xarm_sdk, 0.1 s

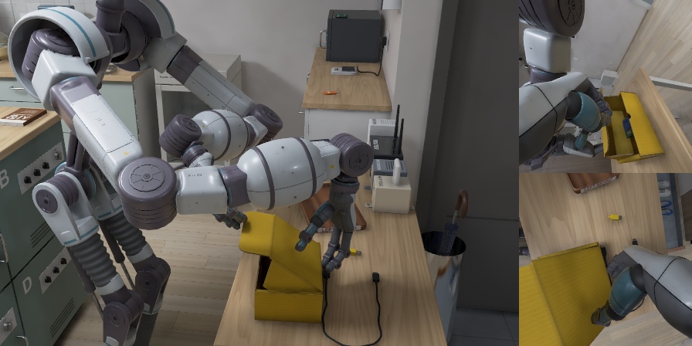R 717 -238 120, -40 -58 -71, 41 58 -70, 97, tips 21 0 153, 28 120 154, 6 115 154. L 525 -249 184, 66 16 -73, -35 93 -12, 0, tips 21 -52 152, 30 -64 155, 6 -62 153. Base. Camera 931 -1297 820, -29 86 -42, 95 31 0
right.set_servo_cartesian([717.2, -237.6, 119.5, -135.2, 0.7, 145.1])
right.set_gripper_position(693)
right.move_thumb(21.2, 0.2, 153.3)
right.move_index(27.9, 119.8, 153.7)
right.move_middle(6.1, 115.5, 154.3)
left.set_servo_cartesian([524.7, -248.7, 184.0, -170.8, 42.2, -153.2])
left.set_gripper_position(0)
left.move_thumb(21.0, -51.9, 152.1)
left.move_index(30.0, -64.2, 154.7)
left.move_middle(6.2, -62.1, 153.4)
base.move(0.0, 0.0, 0.0)

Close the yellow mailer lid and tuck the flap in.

right.set_servo_cartesian([715.9, -238.5, 117.8, -134.0, 0.1, 146.1])
right.set_gripper_position(668)
right.move_thumb(21.3, 0.0, 153.3)
right.move_index(31.9, 111.8, 154.7)
right.move_middle(6.3, 115.5, 154.3)
left.set_servo_cartesian([533.4, -246.3, 167.0, -168.0, 50.3, -151.2])
left.move_thumb(22.5, -59.3, 149.4)
left.move_index(29.8, -56.7, 152.2)
left.move_middle(6.3, -60.3, 152.6)
base.move(0.0, -0.1, 0.0)
